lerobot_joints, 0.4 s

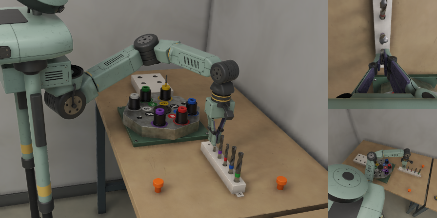R joints -14 111 87 92 68 93 22, 657 -301 78, -2 0 -100, -98 19 2, 7. Torso joints 608. Base. Camera -100 -1281 787, 44 78 -44, 88 -46 5
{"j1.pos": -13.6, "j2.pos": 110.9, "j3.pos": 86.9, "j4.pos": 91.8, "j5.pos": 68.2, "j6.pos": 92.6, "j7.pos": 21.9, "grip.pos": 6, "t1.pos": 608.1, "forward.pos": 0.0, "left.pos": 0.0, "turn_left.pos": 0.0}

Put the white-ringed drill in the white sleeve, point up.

{"j1.pos": -15.3, "j2.pos": 115.7, "j3.pos": 80.5, "j4.pos": 88.5, "j5.pos": 63.4, "j6.pos": 99.5, "j7.pos": 23.5, "grip.pos": 0, "t1.pos": 608.2, "forward.pos": 0.0, "left.pos": 0.0, "turn_left.pos": 0.0}
